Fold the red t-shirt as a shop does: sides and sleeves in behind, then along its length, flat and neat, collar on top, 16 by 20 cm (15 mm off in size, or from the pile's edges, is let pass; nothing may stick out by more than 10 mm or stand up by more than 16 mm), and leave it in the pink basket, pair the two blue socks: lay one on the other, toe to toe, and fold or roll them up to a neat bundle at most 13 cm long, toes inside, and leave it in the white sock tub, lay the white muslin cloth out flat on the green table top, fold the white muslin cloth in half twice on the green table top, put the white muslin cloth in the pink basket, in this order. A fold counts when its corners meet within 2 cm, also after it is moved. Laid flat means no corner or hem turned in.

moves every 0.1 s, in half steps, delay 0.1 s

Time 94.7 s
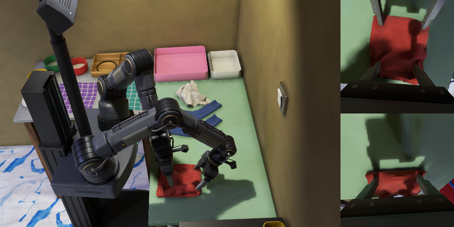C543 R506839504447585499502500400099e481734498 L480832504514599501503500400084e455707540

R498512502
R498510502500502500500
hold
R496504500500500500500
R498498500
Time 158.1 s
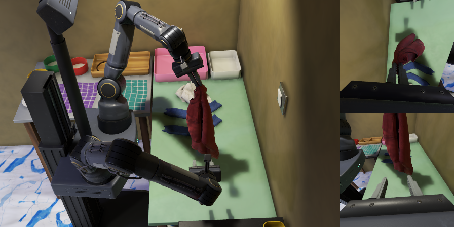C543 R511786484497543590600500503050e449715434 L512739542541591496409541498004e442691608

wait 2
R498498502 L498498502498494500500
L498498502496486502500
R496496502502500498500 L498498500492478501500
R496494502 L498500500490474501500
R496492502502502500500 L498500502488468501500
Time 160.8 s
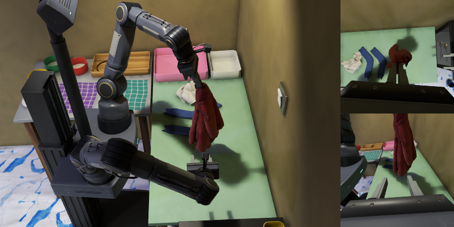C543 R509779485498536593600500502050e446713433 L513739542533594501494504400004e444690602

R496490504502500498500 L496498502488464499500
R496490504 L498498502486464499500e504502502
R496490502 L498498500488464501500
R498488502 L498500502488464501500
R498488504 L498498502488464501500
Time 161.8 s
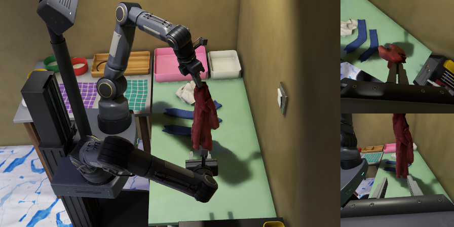C543 R509774486499534594600500502050e444711434 L513739542531595501554483418004e444689602

R498494502 L498498502494482502500
L498498502496490500500
L498500502498496500500
hold
L498498502
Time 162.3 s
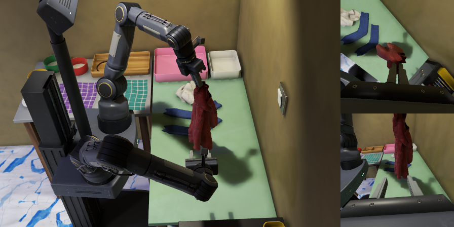C543 R509774486499534594600500502050e443711434 L512739542531595500563480425004e443689601

hold
hold
hold
hold
hold
R493490513502506500497
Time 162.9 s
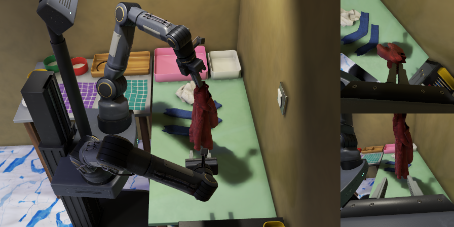C543 R509774486499534594600500502050e443711434 L513739542531595500562480425004e443689601

R488482525504512498500
R485472537506520497500
R484466545508526497500
R486460553510532497500
R487460557510534497488
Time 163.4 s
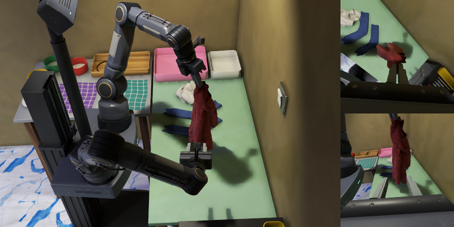C543 R506768494514529595599498486047e433703437 L513739542531595500562480425004e443689601

R491464555510534497500
R495468556510534497495
R500472554510534497500
R502474554510534497496
R506478553510534497500
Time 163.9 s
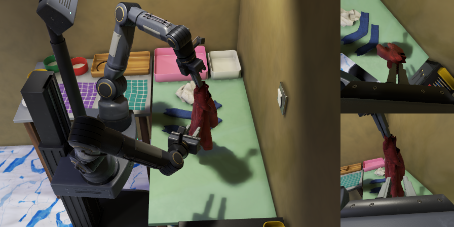C543 R505760508543520588590499456026e422695442 L513739542531595500562480425004e444689601

R508482551510532497500
R514486549508526497500
R522488550504516498500
R530492551
R536492547
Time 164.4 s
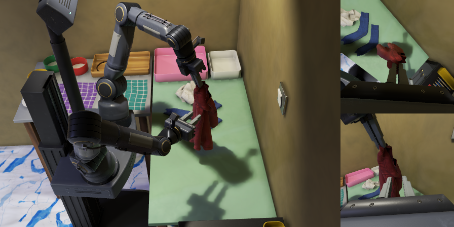C543 R509756521562514578578500438026e426695444 L513739542531595500562480425004e444689601

R533494539
R528496530
R513498515
R503498506
hold
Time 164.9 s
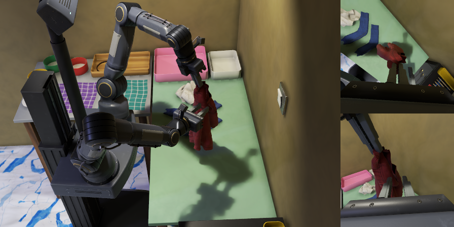C543 R516755529562514578578500438026e433697445 L513739542531595500562480425004e443689601

R498498500
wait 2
R498498500
R498498498
hold
R498498500
hold
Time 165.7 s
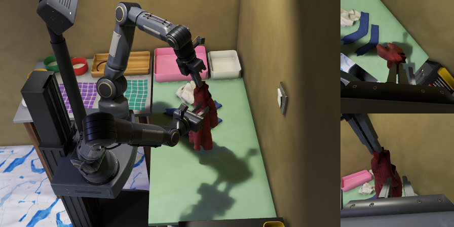C543 R516755529562514577578500438026e433697445 L513739542531595500562480425004e444689601

hold
R502500506
R507500513
R514502521
R516502525
R518502528
R518502528e528504520
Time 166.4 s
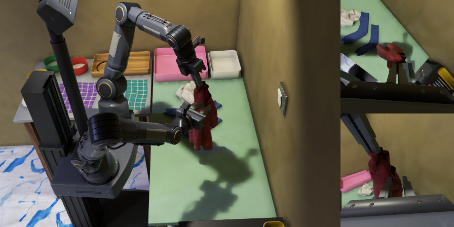C543 R520756533562514578578500438026e439699447 L513739542531595500562480425004e444689601

R516502521e524500524
R511502517e516498519
hold
hold
hold
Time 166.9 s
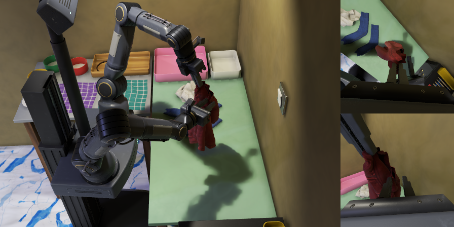C543 R523757537562514577578500438026e442699450 L513739542531595500562480425004e443689601

R498498502
hold
hold
hold
hold
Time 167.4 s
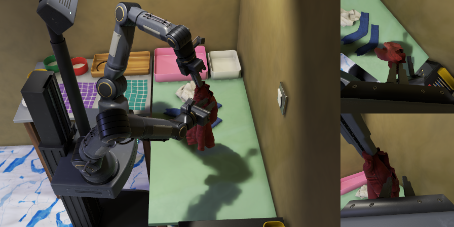C543 R523757537562514577578500438026e442699450 L513739542531595500562480425004e443689601

hold
hold
hold
hold
hold
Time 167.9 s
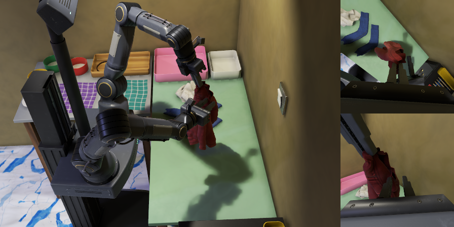C543 R523757537562514577578500438026e442699450 L513739542531595500562480425004e443689601

hold
hold
hold
hold
hold
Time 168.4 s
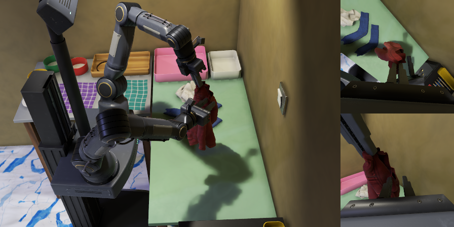C543 R523757537562514577578500438026e442699450 L513739542531595500562480425004e443689601

R495496494500496500500
R489492487498490502500
R486490479498482502500
R486490479496476502500
R491492485494470502500
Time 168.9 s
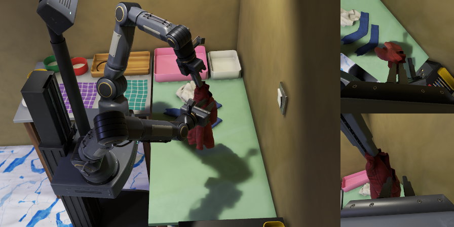C543 R521755534554515583583500445026e440700446 L513739542531595500562480425004e443689601

R494494496492466503500
R496498500492466503500
R496498502492468503500
R498498502494474503500
R498498502494480502500
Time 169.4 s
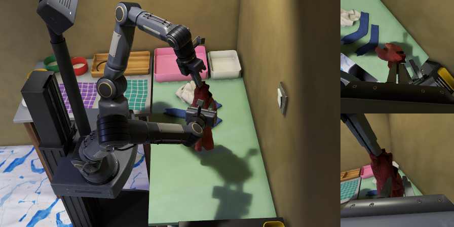C543 R521754533529522593596500470026e444702447 L513739542531595500562480425004e443689601

R498500502496488500500
hold
hold
hold
hold
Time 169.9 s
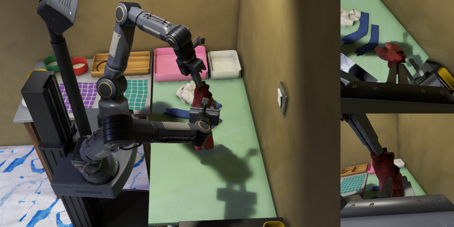C543 R521754533522524595597500477026e446702448 L513739542531595500562480425004e443689601

hold
R499500508
R503502514
R505502518
R503502516
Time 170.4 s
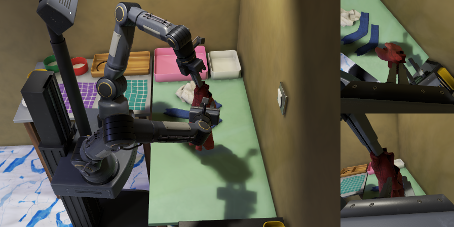C543 R521755535522524594597500477026e447703449 L513739542531595500562480425004e443689601

R501502514
R499502512500500500490
R499502508
R498500506500500500483
R496500504
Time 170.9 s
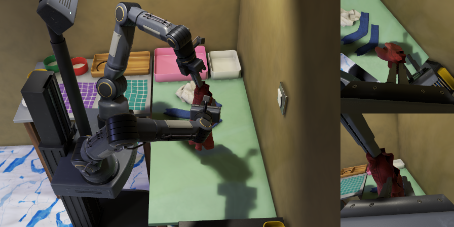C543 R522755538522524595597500477026e449703449 L513739542531595500562480425004e443689601

R494498503500500500477
R492498503
R492498503
R492500503
hold
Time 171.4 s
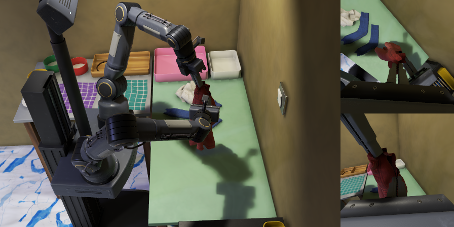C543 R521755539522524595597500477002e448703449 L513739542531595500562480425004e443689601

hold
hold
hold
hold
hold
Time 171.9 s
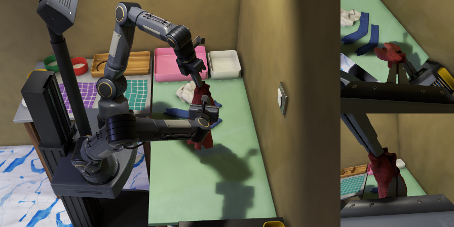C543 R521756539522524595597500477002e448703449 L513739542531595500562480425004e443689601

hold
hold
hold
R496496498 L496498502502506500500
R495494494498498500500 L494498503504512500500
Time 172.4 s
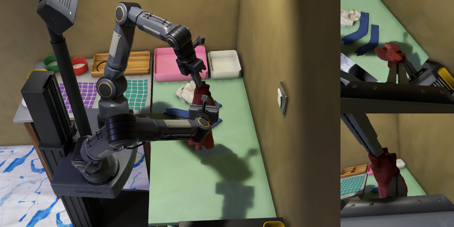C543 R521756539522524595597500477002e448703449 L513739542531595500562480424004e443689601

R491492489494498500500 L492496505506520500500
R489490487492498499500 L491496507508526501500
R487488485492498501500 L489494507508530501500
R487486483492498501500 L487496507510532501500
R485486483492498499500 L486496505510534499500
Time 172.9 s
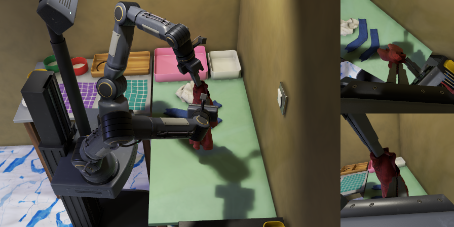C543 R519753535520529593598499479002e443700450 L511738544530595500545485412004e442689603

R483486483492498499500 L486496505510534499500
R481486484492496499500 L484492505510534501500
R481484484492496499500 L483494507510534501500
R481484484492498499500 L483494507510536501500
R481484486492498501500 L484494505510534501500
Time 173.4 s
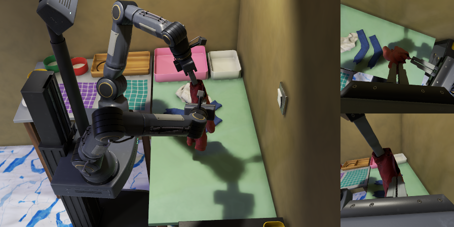C543 R515750531518536592598498481002e437696451 L508737545530595499516494401004e439689605

R479484486492496501500 L482494505510534501500
R479484486492496499500 L482494505510534501500
R475484486490496499500 L482494505508536501500
R473482488490496501500 L480494502508536501500
R473482488490496501500 L478492502506536500500
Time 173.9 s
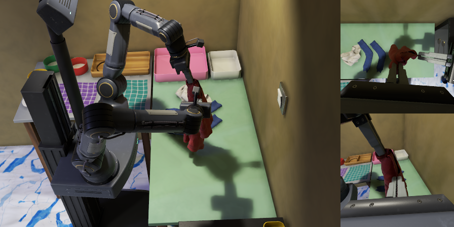C543 R510746527516543589599497484002e430693452 L503736546529596497485502401004e436688607

R473482486490496499500 L476492500506534500500
R471480486492496499500 L474492500506534500500
R471480486492496501500 L472492500508534499500
R469480485490496501500 L472492500508536499500
R469480485490496501500 L472494500506534500500
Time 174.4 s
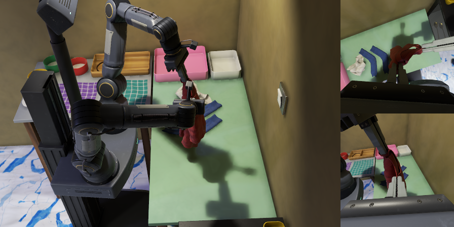C543 R503741523513550586599496487002e422690453 L497734546528596495455508411004e431688609

R469480485490496501500 L472492500506534500500
R469480487490496501500 L472492498506536500500
R469480487490496499500 L472492498508536501500
R469482487490496499500 L472494498506534500500
R467484487490496499500 L472494498506534500500
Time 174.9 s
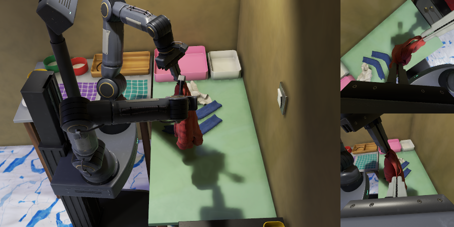C543 R495737520510558581599496491002e414688453 L491732545525597492430512430004e427688610

R467484487490496499500 L472494500504534498500
R467484489490496499500 L472494500504536498500
R467484489488496497500 L472494500504536498500
R465484491488496497500 L472494498504536500500
R465484491488496497500 L470494498502534500500
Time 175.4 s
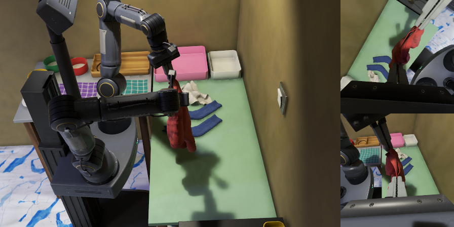C543 R487733516508565575600494494002e405688454 L484731545523597488411515456004e422687612

R465484491490498499500 L470494498502534498500
R464484493490498497500 L470494498502534498500
R464486493490496497500 L472496498504534498500
R466486493490496497500 L474496498504532500500
R472488494492498499500 L480496498502526500500
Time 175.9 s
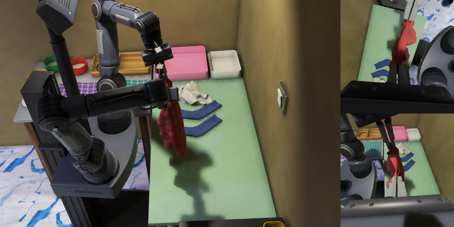C543 R479729514508572569600491498002e397688455 L477730544519597484403517485004e417688613

R480492496494498500500 L484496499502518500500
R488496499 L490498501502510498500
hold
R498498500
hold
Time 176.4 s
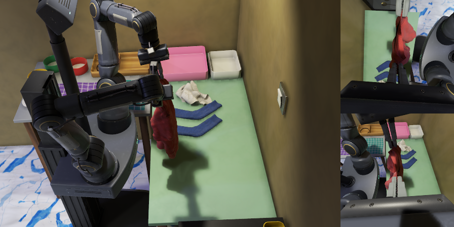C543 R475728514507574567600491499002e395688455 L475730544518597484402517496004e416688613

hold
hold
hold
hold
hold
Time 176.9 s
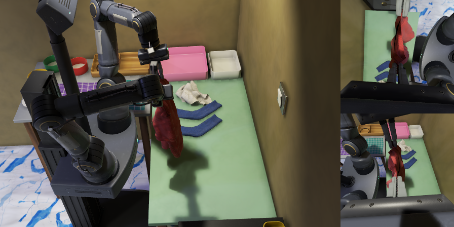C543 R475728514507574567600491499002e395688455 L475730544518597484402517496004e416688613

hold
hold
hold
hold
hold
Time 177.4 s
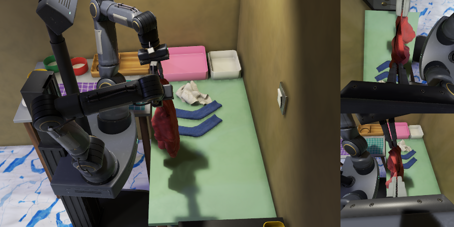C543 R475728514507574567600491499002e395688455 L475730544518597484402517496004e416688613

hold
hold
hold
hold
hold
